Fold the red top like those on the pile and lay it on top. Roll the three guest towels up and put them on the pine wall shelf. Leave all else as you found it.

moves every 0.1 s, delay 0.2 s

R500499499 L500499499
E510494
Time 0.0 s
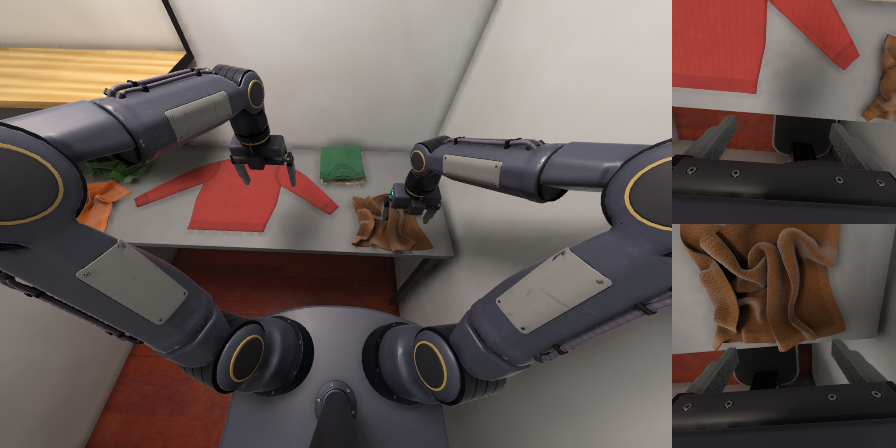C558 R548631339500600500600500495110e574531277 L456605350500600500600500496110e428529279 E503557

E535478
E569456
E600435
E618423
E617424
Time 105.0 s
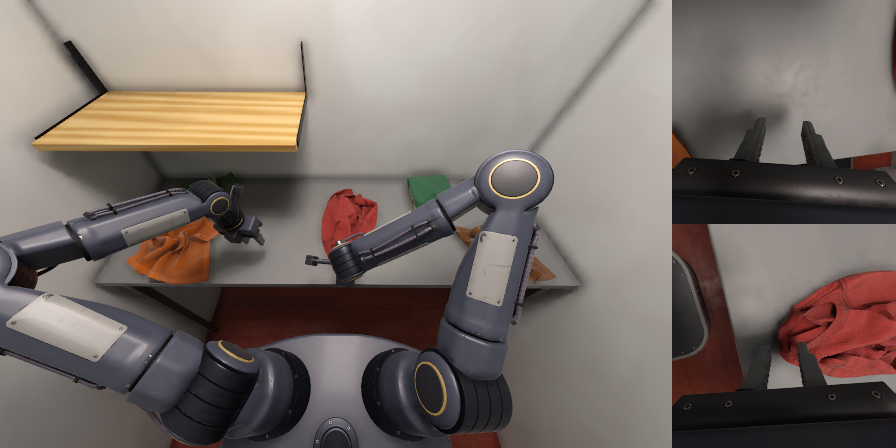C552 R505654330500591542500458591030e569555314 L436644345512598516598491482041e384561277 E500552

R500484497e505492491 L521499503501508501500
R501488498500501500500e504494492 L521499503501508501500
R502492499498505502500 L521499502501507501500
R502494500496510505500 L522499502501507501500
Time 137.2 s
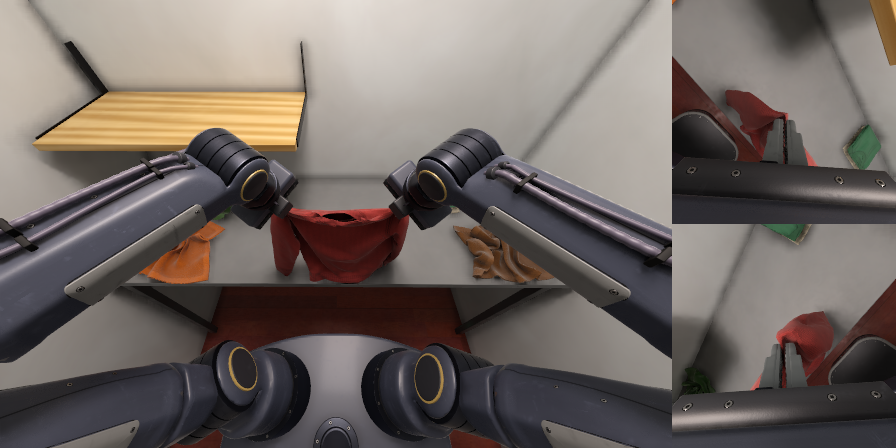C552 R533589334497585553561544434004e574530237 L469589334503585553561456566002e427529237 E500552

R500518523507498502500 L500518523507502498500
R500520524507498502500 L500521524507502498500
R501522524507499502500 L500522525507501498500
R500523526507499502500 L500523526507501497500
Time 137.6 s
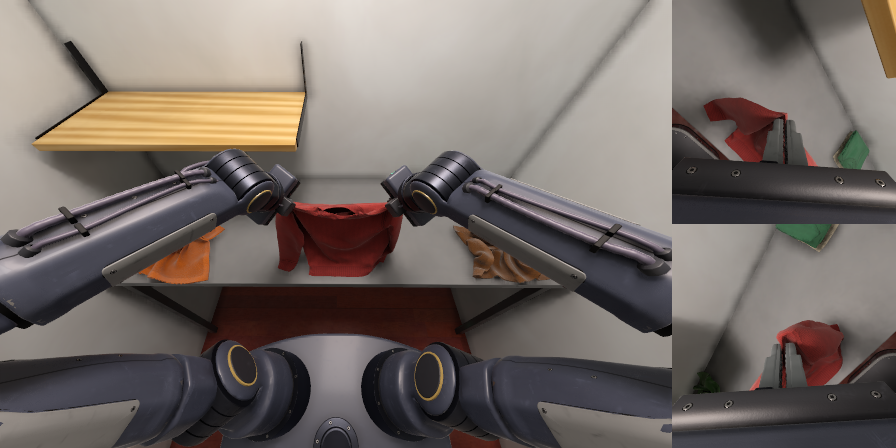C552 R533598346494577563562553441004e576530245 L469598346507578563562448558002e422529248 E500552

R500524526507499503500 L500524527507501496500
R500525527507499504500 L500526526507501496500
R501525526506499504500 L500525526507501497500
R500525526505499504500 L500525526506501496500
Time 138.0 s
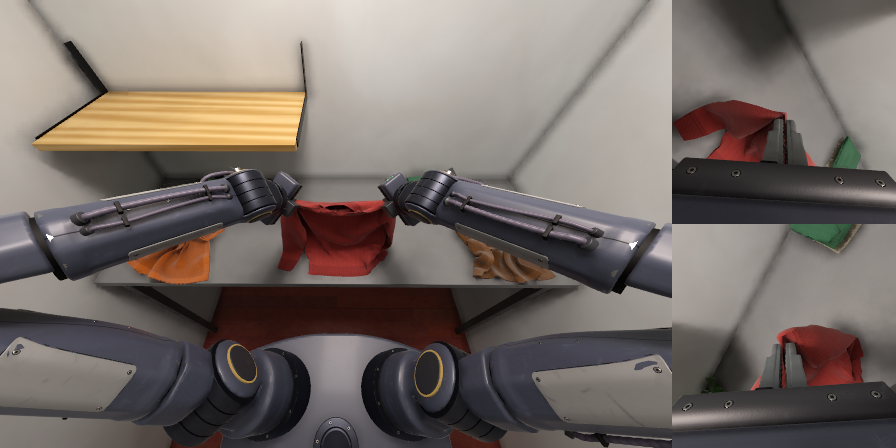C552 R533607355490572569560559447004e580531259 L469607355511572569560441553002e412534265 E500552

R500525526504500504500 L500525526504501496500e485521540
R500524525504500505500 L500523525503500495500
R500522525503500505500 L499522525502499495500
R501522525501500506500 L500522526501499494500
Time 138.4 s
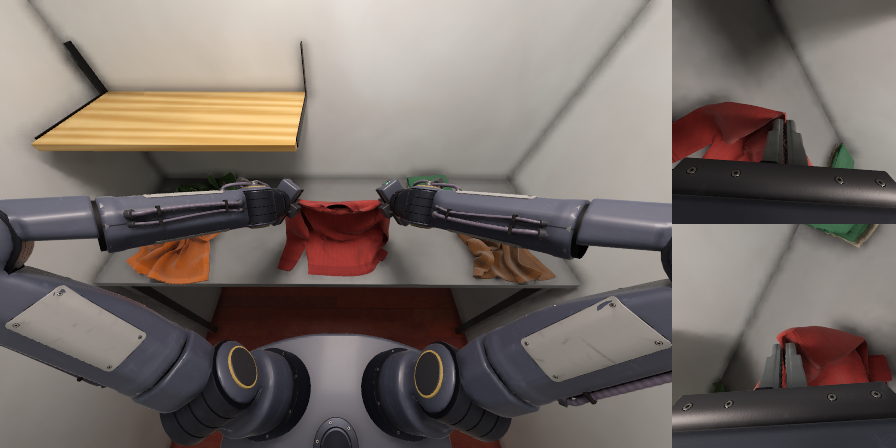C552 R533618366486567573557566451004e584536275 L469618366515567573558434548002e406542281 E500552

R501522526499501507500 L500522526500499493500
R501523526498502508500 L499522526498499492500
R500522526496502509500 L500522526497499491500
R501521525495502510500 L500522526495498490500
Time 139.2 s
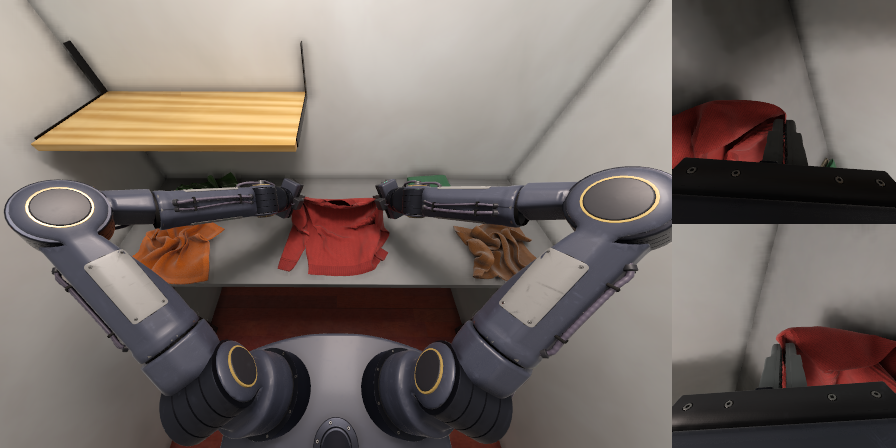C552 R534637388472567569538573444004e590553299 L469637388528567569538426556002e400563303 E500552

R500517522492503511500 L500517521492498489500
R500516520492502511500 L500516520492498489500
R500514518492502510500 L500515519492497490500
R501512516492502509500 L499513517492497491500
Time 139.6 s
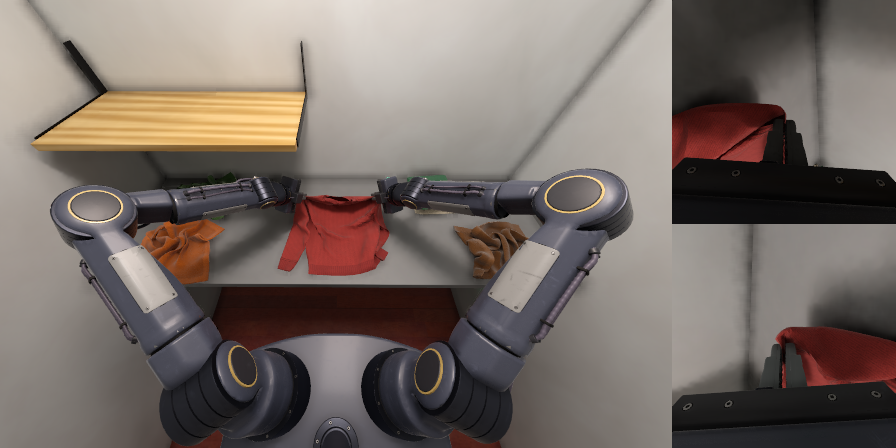C552 R533645397464570562523571434004e595566307 L469645397537569562524428565002e399573309 E500552

R500511515493502509500 L500511515492498492500
R500511514493502508500 L500511514492498492500
R500511513493502508500 L500510514492498492500
R500510513492501507500 L500510514492498493500
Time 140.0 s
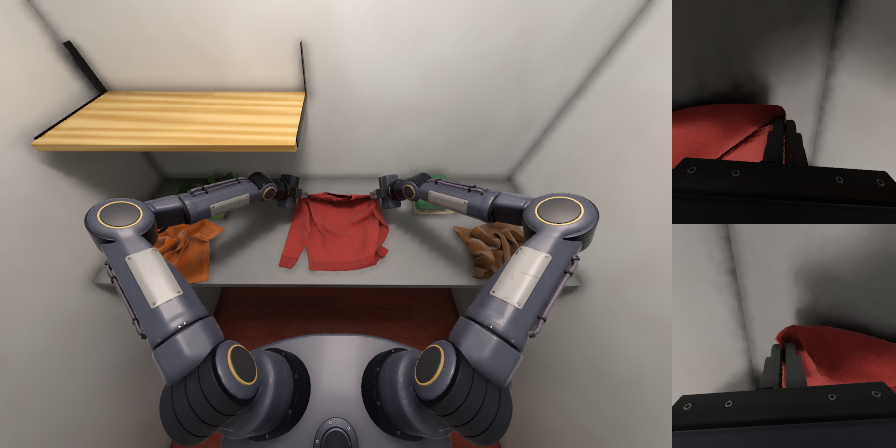C552 R534651405456571555511565425004e601582312 L469651405545571554512435575002e397587314 E500552

R500510513491501507500 L500509513492498493500
R500508512491502507500 L500508511492498493500
R500508511491502507500 L500508511491499493500
R500506510491502506500 L500507510491499494500
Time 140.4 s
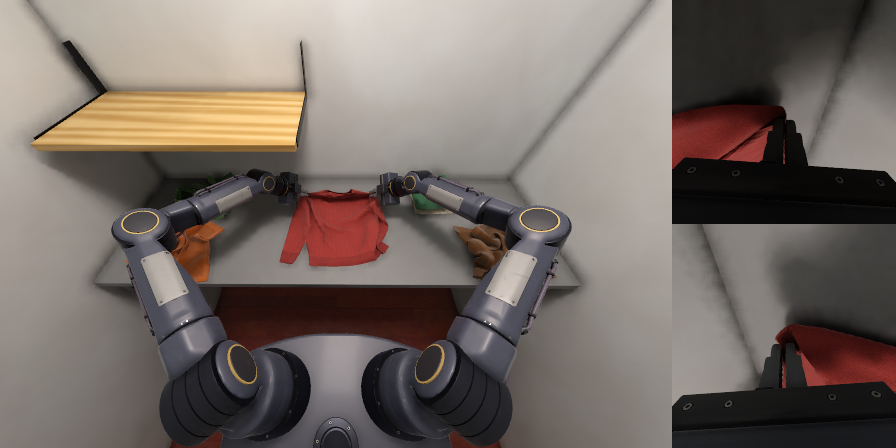C552 R533655411449573546503555417004e600593317 L469655411551572547504444583002e398597318 E500552

R499506509491501506500 L500507509490499494500
R500505508491502505500 L500505507490498495500
R500504506491502505500 L500504506490498495500
R500501503494501503500
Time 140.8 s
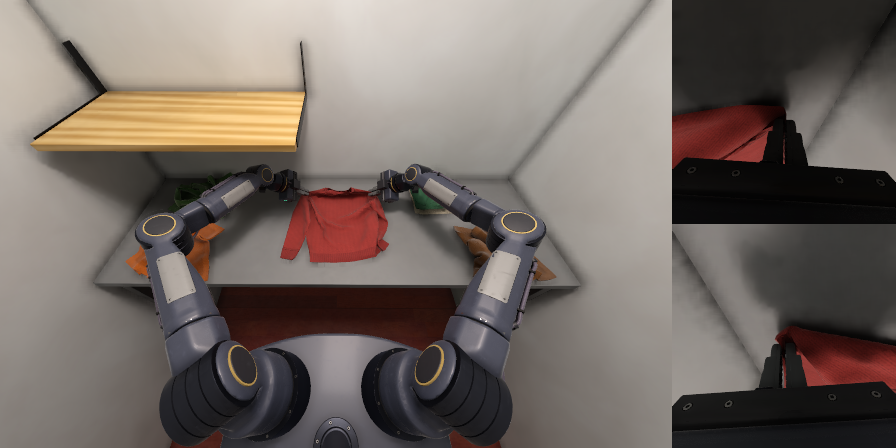C552 R533658414444573539498546411004e596600321 L469658415556573539499454589002e403605322 E500552

hold
R500499499 L500498499500500500500
hold
hold
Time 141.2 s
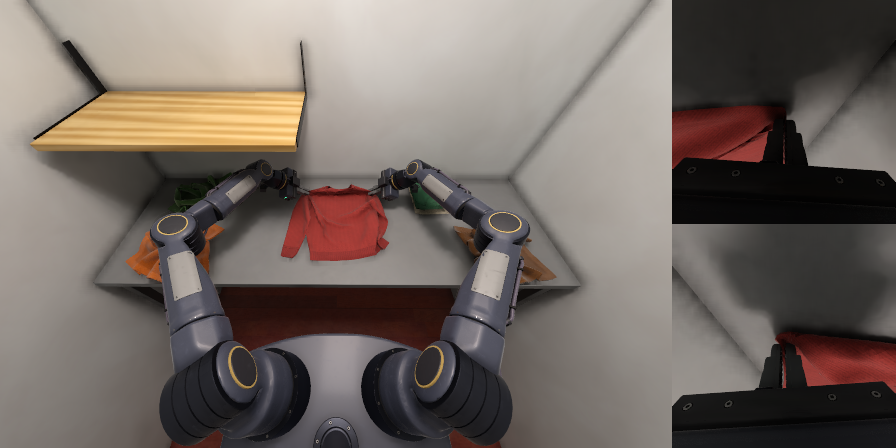C552 R534659416442574534495539408004e594602323 L469659416558574534496461592002e405606324 E500552

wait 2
L499499500
R501499500
hold
L499499499
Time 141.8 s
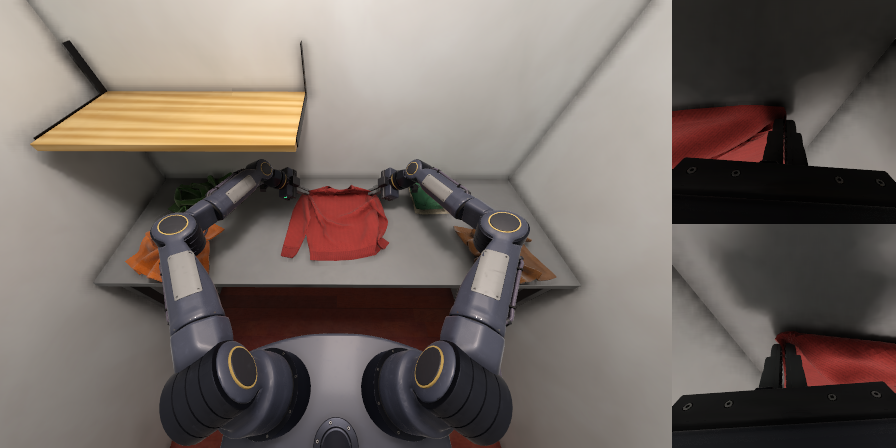C552 R534659416442574534495539408004e594602323 L469659416558574534496461592002e406606324 E500552

hold
hold
R500500499495498501500 L500500499494502499500
R500500499489496503500 L500501499488504497500
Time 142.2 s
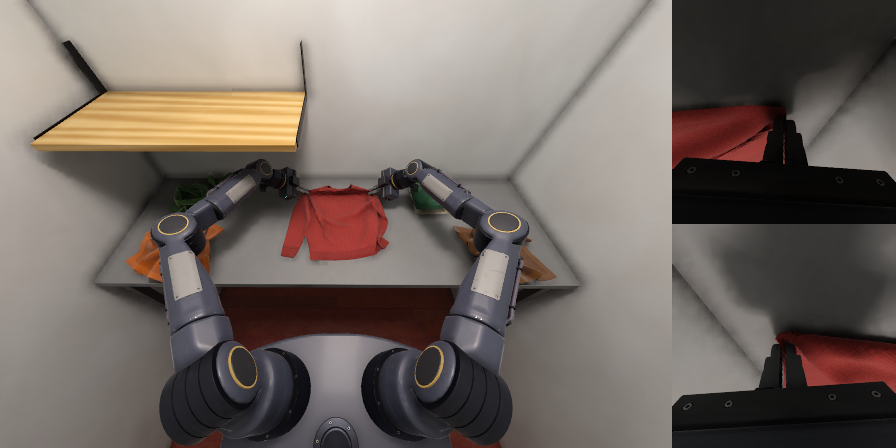C552 R534659416442574534495539408004e594602323 L469659416558574534496461592002e406606324 E500552

R500501500485494504500 L501501500485505496500
R500501499486494504518 L500501499487505497520
R499500498491496502500 L501499498492504498500
hold
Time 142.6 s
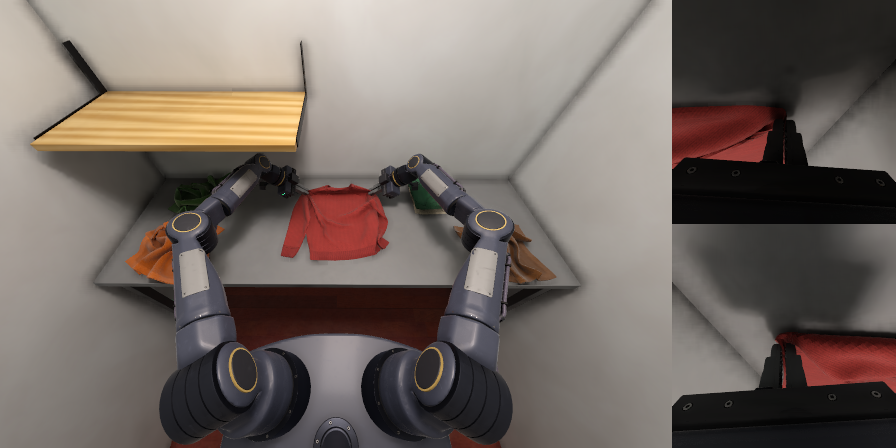C552 R534659416438576519500524403004e582607329 L469659417562576519500476597002e417609329 E500552

hold
hold
hold
hold
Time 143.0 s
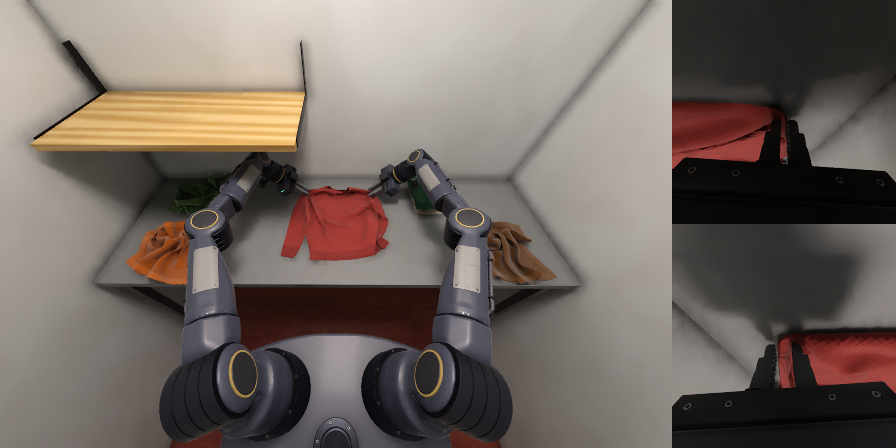C552 R534659416436576514502519402022e579607330 L469659416564576514502480598021e420609330 E500552

hold
R500499500 L500499500
R500499506 L500499506
R500500512 L500499511
R499500511 L501500511
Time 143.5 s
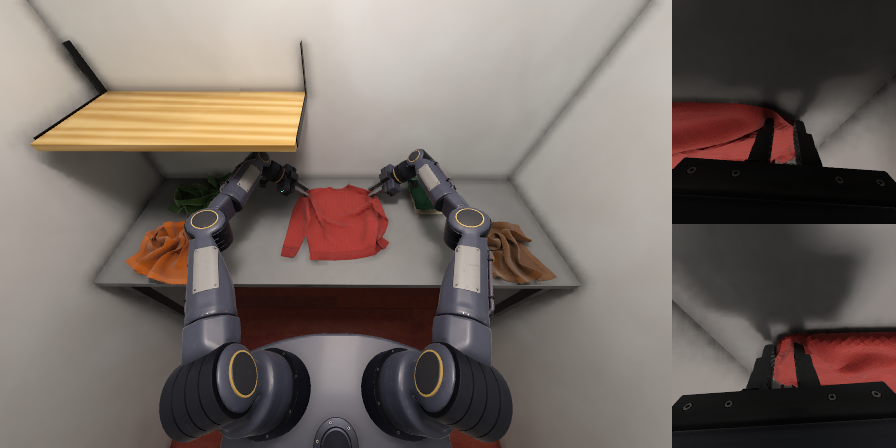C552 R534659417437576514502519402022e577608331 L469659417564576514502480598022e422610331 E500552

R499499506 L500500506e544506509
R500499501501501500500 L501499501e529504505
Le514502502
hold
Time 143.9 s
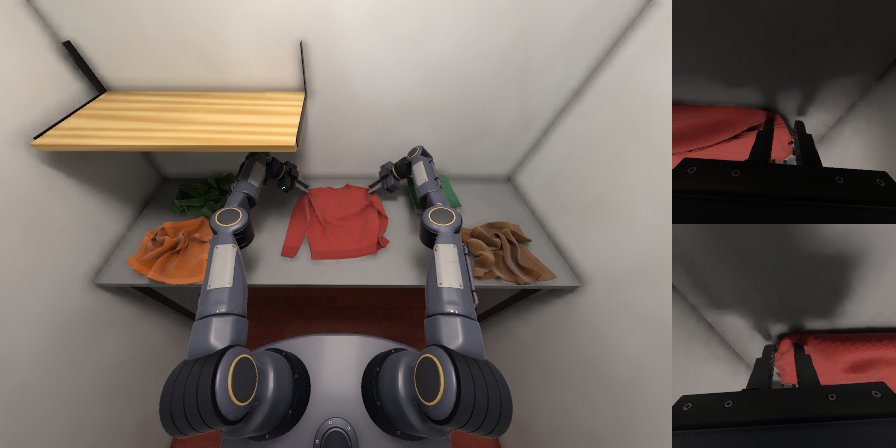C552 R534659421436576514501519402022e562611335 L469659421564576514502480598022e437612335 E500552

hold
hold
hold
R501498498503500498500 L498497498503500502500
R501496495506500497500 L498496495506500503500
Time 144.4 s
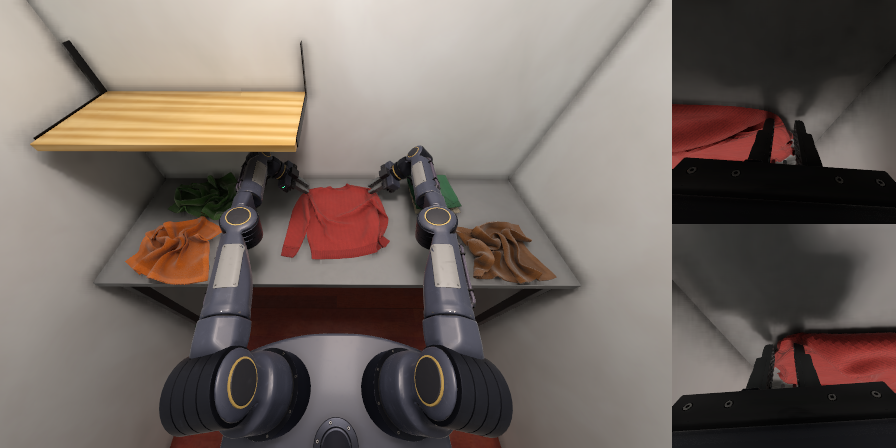C552 R534659421436576514501519402022e563611334 L469659421564576514502480598022e438612335 E500552

R502495491507500496500 L496495491507500503500
R501495491508499496503e536491487 L498495490507500503503e463495488
R502494492510499495500 L497493492510500504500e467493488
R503492491513499494505 L497492491513501506505e466490485
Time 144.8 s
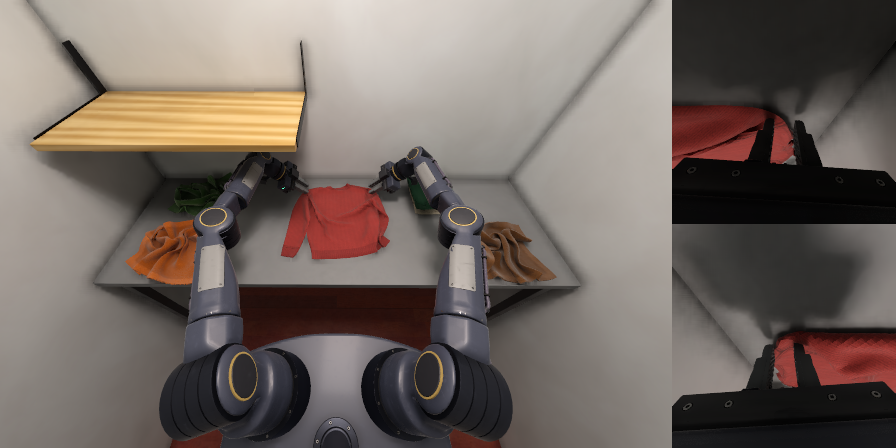C552 R534658420440577520502526404022e581606330 L468658420561577519503473596022e419608330 E500552

R503491489514499494500 L496491489514501507500
R503491489515499493503 L496490489515501507503
R503491489515500493500 L496491489515500507500
R503490488515499493500 L496491489515501507500
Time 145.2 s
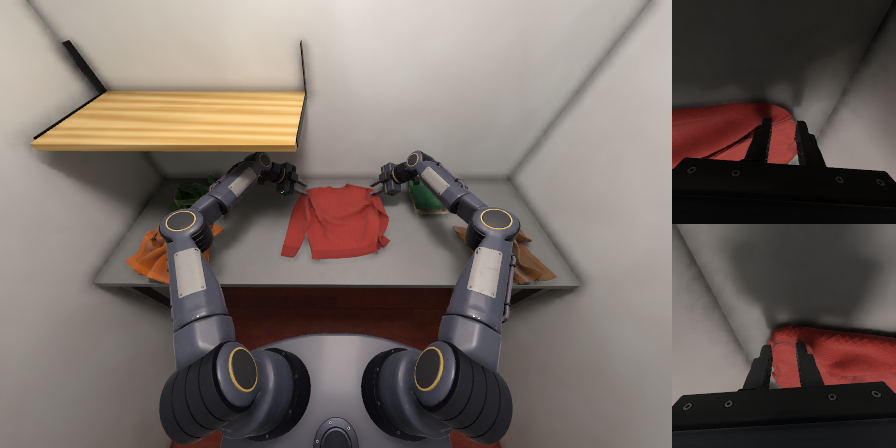C552 R536655416447577535507545411029e594599322 L467655416553577535508455589029e405602323 E500552

R503491489515499493500 L496490489515501507500
R503490489515499493500 L496490489515501507500
R502493492510500495500 L498493492510500505500
R501496496 L499497496504500502500
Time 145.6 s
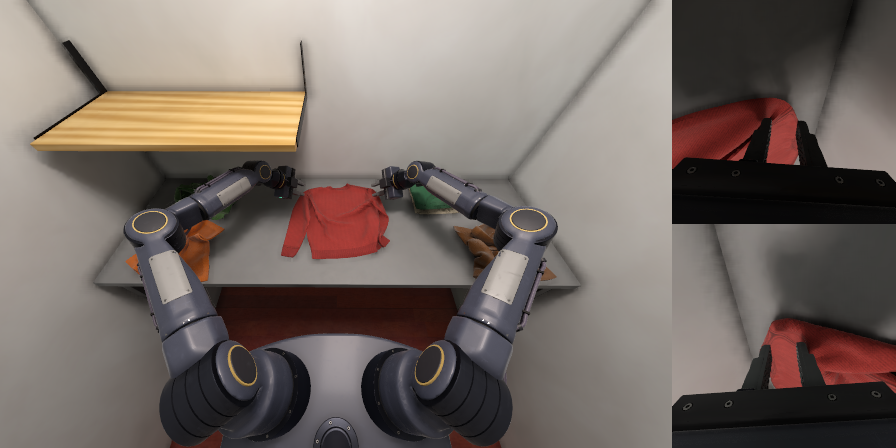C552 R537652412454573551513562423029e601589315 L465651412546573550514438577029e398593317 E500552

hold
hold
R499499486503496495503 L501499486503504505503e495496495
R499500473506492489500 L501499474506507510500e494483490
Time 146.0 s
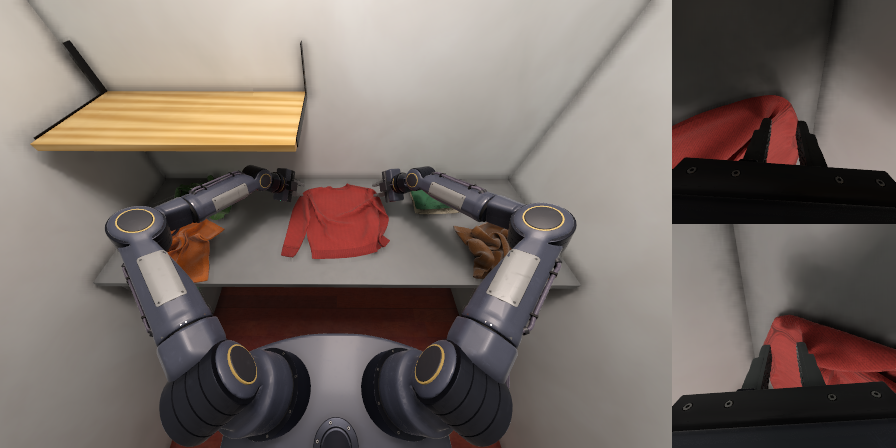C552 R537651411456572553514564425029e601587314 L465651411545572553515436575029e397591316 E500552

R499499466507491487500 L501498467507509513500e496475488
R499499467506491487504 L501499468506509513500
R499500469506491487500e494470488 L502500469506509513500
R499500470507491486500e490469489 L502499470507509513500
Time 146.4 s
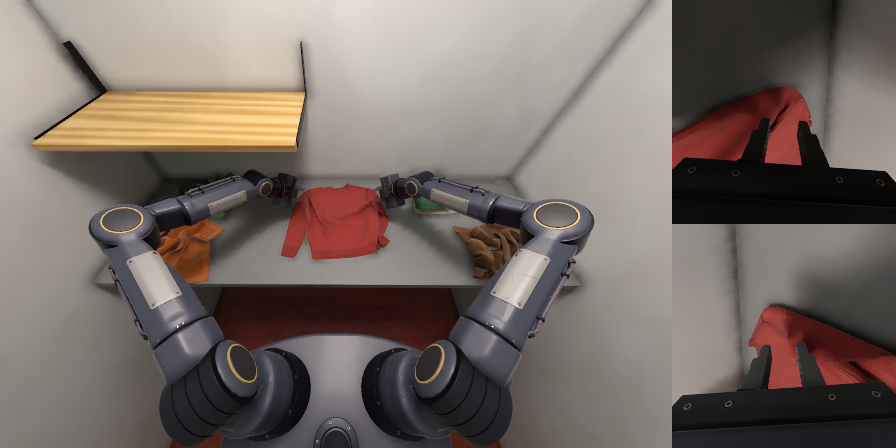C552 R537651401461574555531567432033e601576309 L465651402540574554531433568032e395582311 E500552

R499499470507491487500 L502499470507509513500
R498498470506491487500 L502499471507509513503
R499499472506491487503 L503499472507509513500
R498499472506491486500 L503499472507509513504
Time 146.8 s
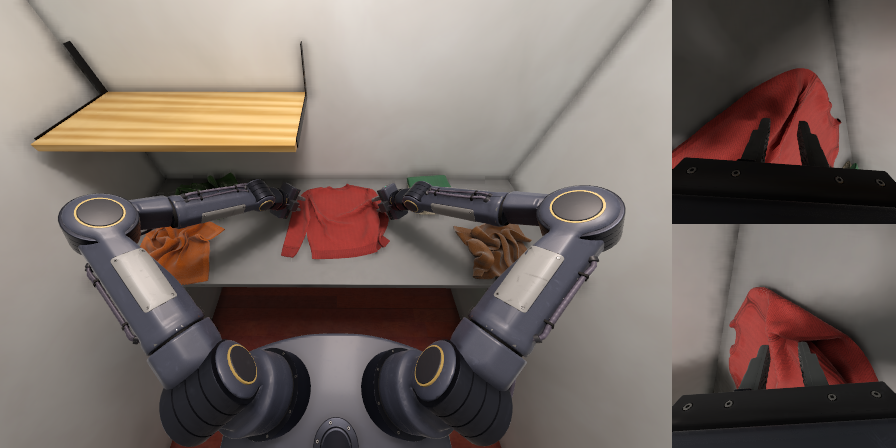C552 R536651388468575558553564445033e596563304 L466651389532575557553435555032e398570306 E500552

R499500473506491487500 L503499472506509513500
R499499474506491487500 L503499474505509513500
R500500475503491488500 L503499474503509513500
R499499474500491488500 L503499473500509512500
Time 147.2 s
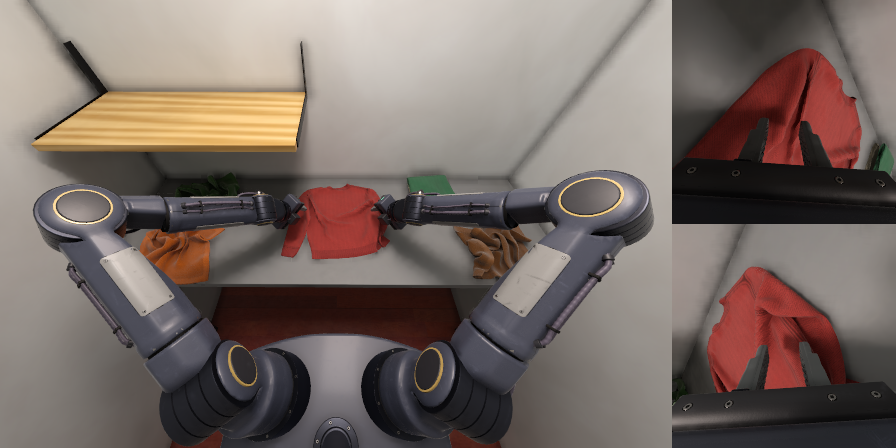C552 R536651377475576560571557459036e593556300 L467651378526575560571443541036e400563303 E500552

R499499474498490488500 L503500473497510512500
R499499475497490488503 L504500473496510512503
R499500476496491489500 L505499474497509512500
R498500476496491488500 L504499474497509512500
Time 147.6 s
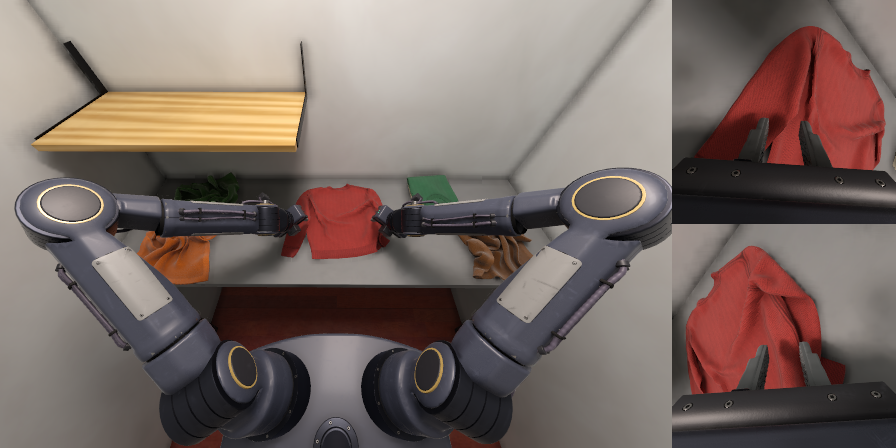C552 R536651367480580556585543469036e589549296 L469651367521581556585457531036e404557300 E500552

R499499476497490488500 L505499475497510511500
R499498476497490488500 L505499475497510511500
R500498477497490489500 L505499476497509512500
R499498478497490488500 L505498476497510512500
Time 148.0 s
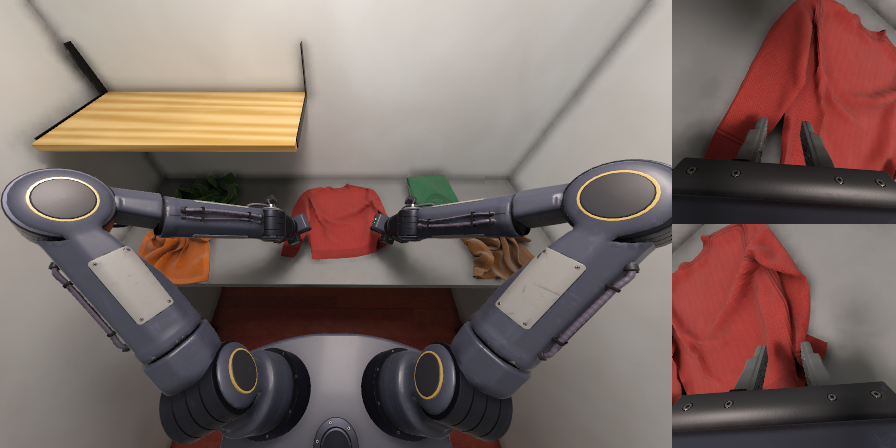C552 R535651358487585550594527479039e585545292 L470651357514585550594472521039e408552298 E500552

R499499479497491488500 L505497477497510511500
R500498480497491488500 L506498477497510511500
R500498481496491489500 L506498478497509512500
R500498483497491490500 L505498480497508511500
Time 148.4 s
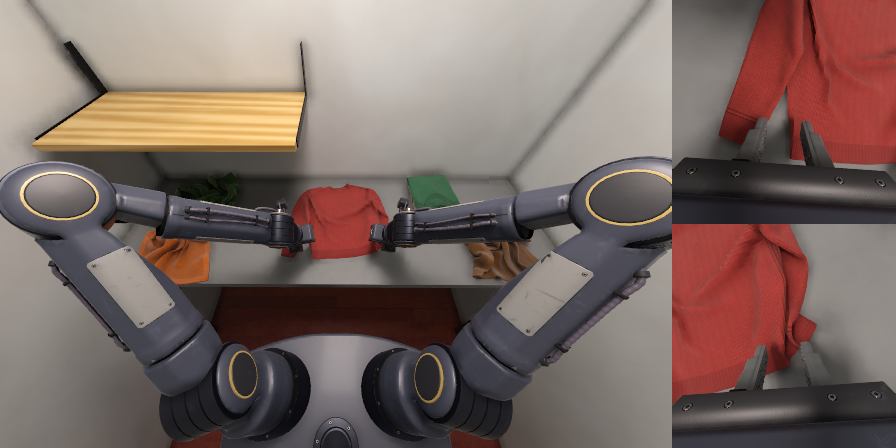C552 R535650349495589545599510492039e582542290 L473650348506589545599489507039e413548298 E500552

R499498489498494493500 L503498487498505507500
R500499495
hold
R500500499 L500500500500500500500
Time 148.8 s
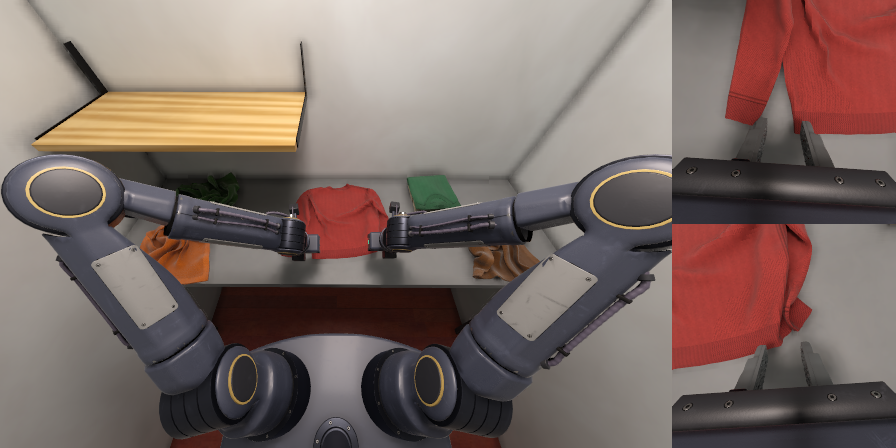C552 R535649345500591542600499500039e581541289 L474649342500591542600500500039e416547298 E500552

hold
hold
L501499499
R499499499
L501500499
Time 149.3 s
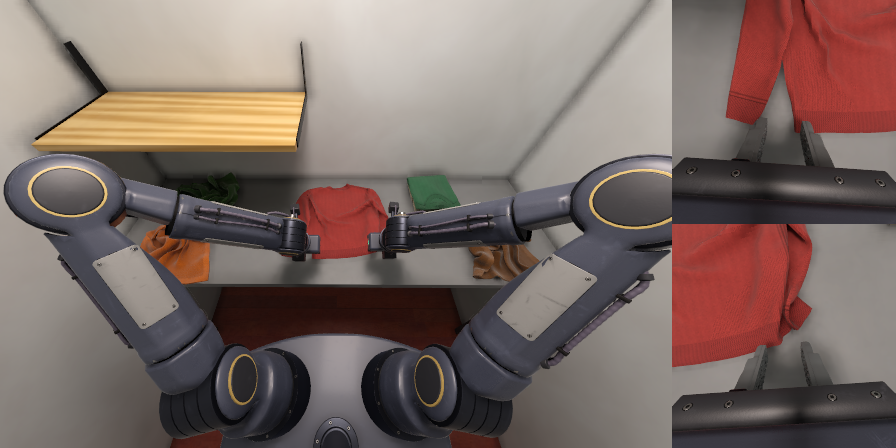C552 R535650345500591542600500500039e581541289 L474649343500591542600500500039e416547299 E500552

hold
hold
hold
R502500504498503501500 L494499501498494498500
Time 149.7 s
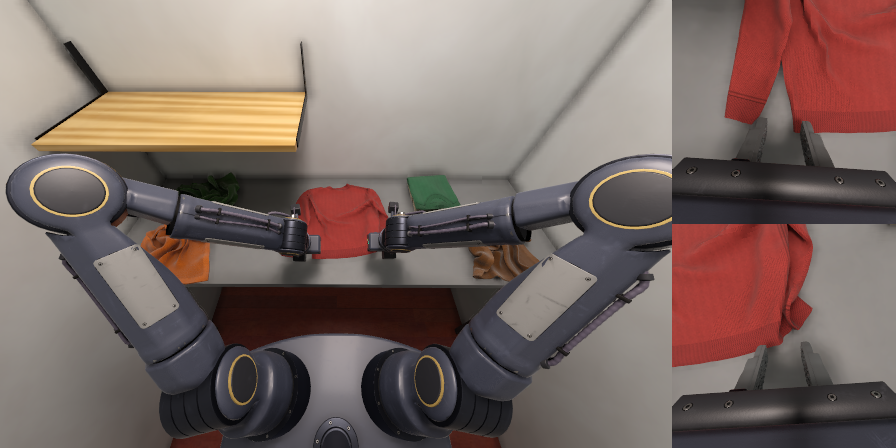C552 R535649345500591542600500500039e581541289 L474650343500591542600500500039e416547299 E500552

R505500510497507501500 L489500503495487496500
R506500512496509502500 L487500504494483495500e492504499
R505500511496509502500 L488501503494483495500
R505500511496509502500 L488500503494483496500
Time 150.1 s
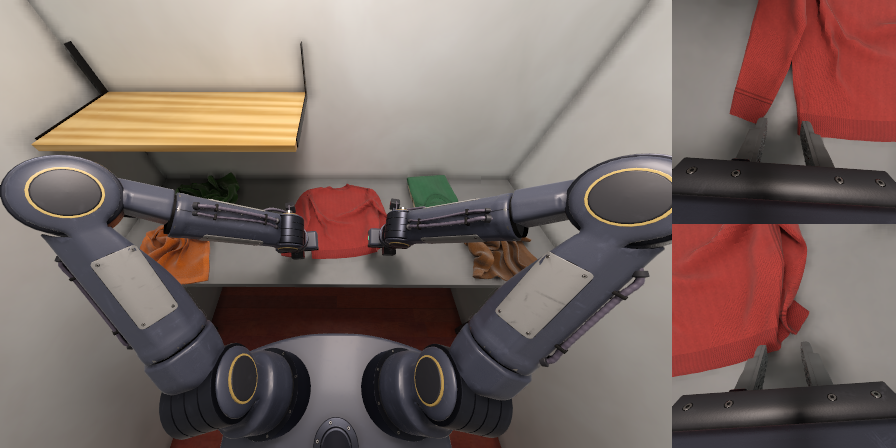C552 R536650348502592539600501492039e581542291 L471650344498593537599496514039e414548298 E500552

R505500510496509501500 L489500503494483496500
R505500509496509501500 L490501502495483495500
R505500509496509501500 L489501502495483495500
R504500508496508502500 L490501502494483496500
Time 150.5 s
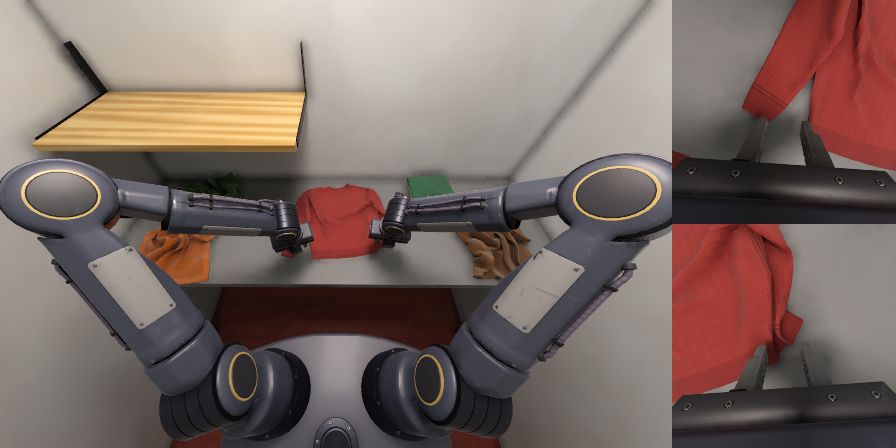C552 R539650353505595532598502478039e581544294 L466650345497596528591491541039e412549298 E500552

R504501508496509502497 L491501502494483496500
R503501507496509502497 L493501501494484495500
R503500506496509501500 L493501501494483495500e493506502
R503500505496508501500 L493501501495483495500e494507503
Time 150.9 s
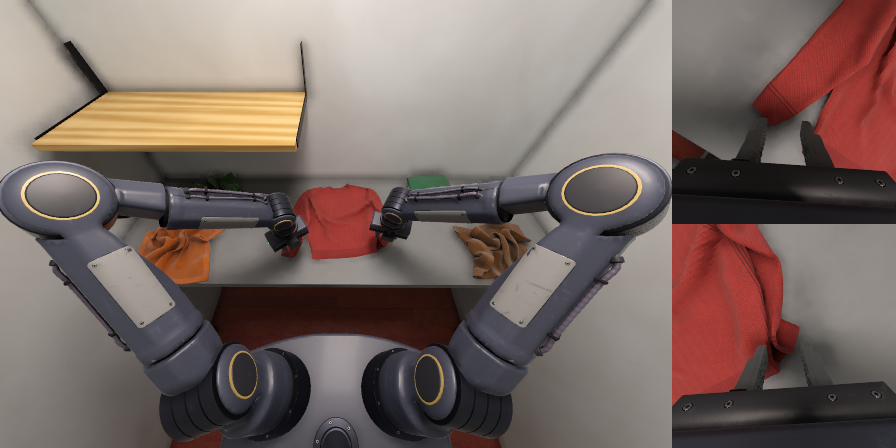C552 R540651356506596526594503467039e582546297 L463651346497598519580490560039e411550298 E500552

R503500505496508501500 L494502500495483496500
R503501504496509502500 L495502500494483496500
R502501504496509502500 L496502500494484495500
R502501503496509501500 L496502500494484495500
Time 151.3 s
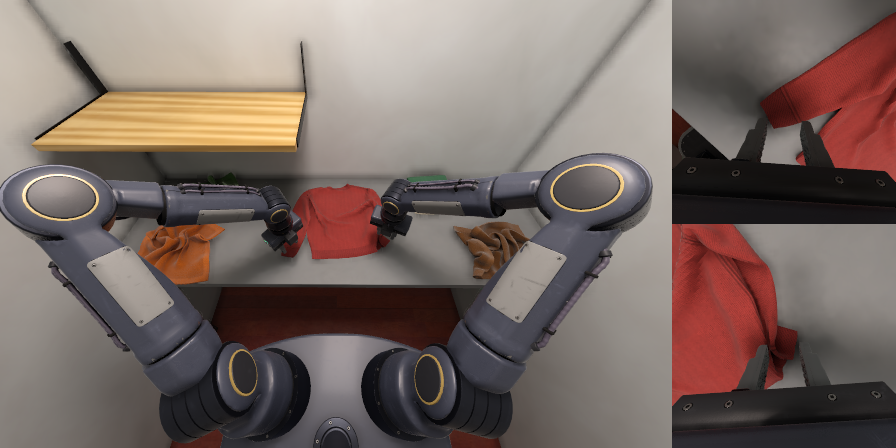C552 R541651358506598519590503456036e582548300 L460652347500599511562492578039e409552299 E500552

R501501502496509501500 L497502499495483495497
R501502501496509502500 L498502499494483495500
R501501501496509502500 L499502499494483496500
R501502500495509502500 L500502499494483496500
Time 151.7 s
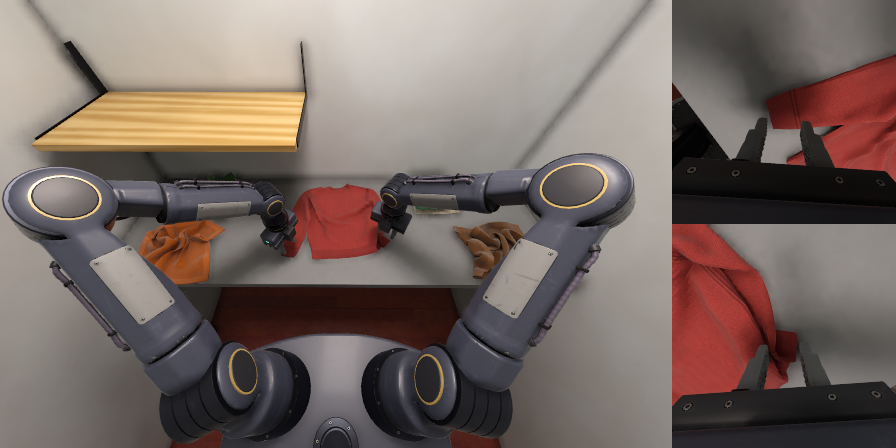C552 R542652360506599513583502445036e581550303 L459653347505600504541495591039e407553299 E500552

R500503499496508501500 L501503499495485496500e495507503
R501508498 L500508499497490497500
R500512499499502500500 L500513499
R500517499 L500515498
